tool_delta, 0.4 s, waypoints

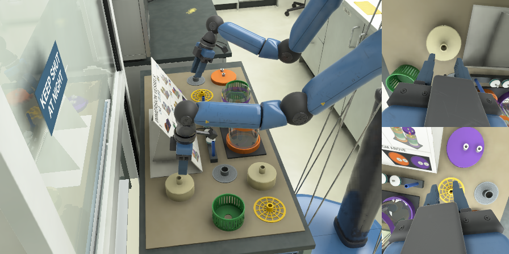R -20 877 1418, -38 91 -16, -42 -2 91, 32. L -71 899 875, -11 99 1, 2 0 100, 44. Base. Camera 1026, -3 64 77, 100 5 0

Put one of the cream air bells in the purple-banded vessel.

R500500500 L512493525501501497500 B500500500
